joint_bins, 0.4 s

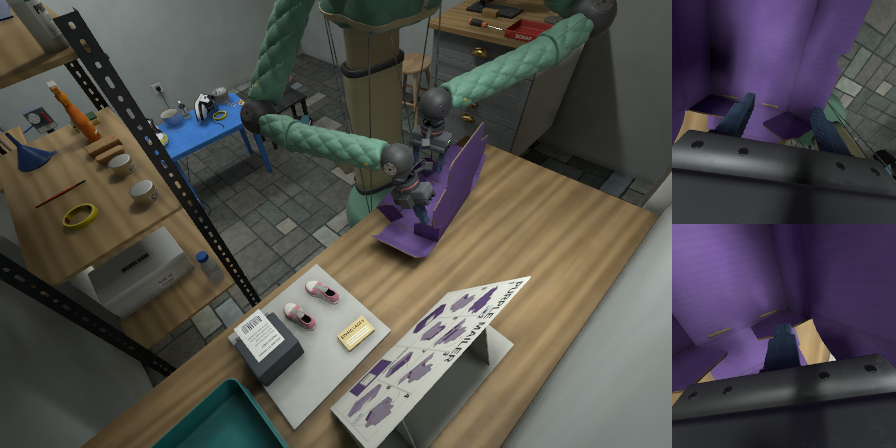R joints 13 42 -32 106 40 -66 -85, 707 -291 83, 39 22 -90, 78 44 44, 0. L joints 62 14 -101 105 56 -77 36, 535 -166 110, 4 -7 -100, -87 -49 0, 72. Torso joints 930. Base. Camera 1234 -706 860, -63 18 -76, 41 90 -13

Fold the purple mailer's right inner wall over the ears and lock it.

128 128 128 128 128 128 128 0 122 138 122 144 116 126 137 168 128 128 128 128
